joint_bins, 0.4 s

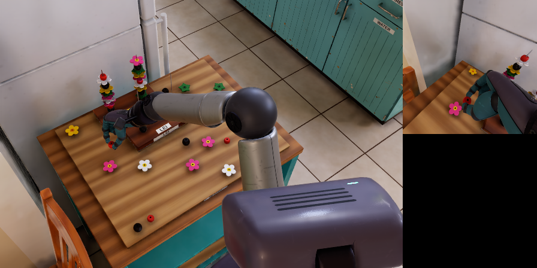R joints 12 33 18 96 46 22 -45, 617 133 138, -6 37 -93, 97 23 3, 6, tips 15 32 125, 16 60 125, 6 44 63, -10 41 57, -22 41 51. Torso joints 665. Base. Camera -91 335 1141, 47 -35 -81, -58 -82 2

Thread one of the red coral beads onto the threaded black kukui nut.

125 125 122 126 125 129 138 0 128 128 128 128 128 128 128 129 128 127 130 127 128 129 128 128 128 128 128
